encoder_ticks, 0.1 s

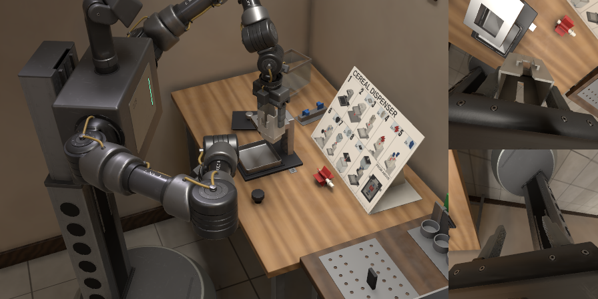R joints 95 32 -99 135 -59 21 49, 281 -115 184, -46 28 -85, -52 -85 0, 68. L joints 127 20 -124 115 -57 23 53, 476 164 261, 1 -1 -100, 78 -62 1, 69. Torso joints 672. Base. Camera 597 -1283 1342, -14 76 -64, 99 14 -5
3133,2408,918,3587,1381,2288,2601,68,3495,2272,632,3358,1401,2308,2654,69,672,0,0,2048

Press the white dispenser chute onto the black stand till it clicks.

3135,2408,918,3588,1381,2290,2603,68,3534,2346,612,3404,1378,2318,2497,59,671,0,0,2048
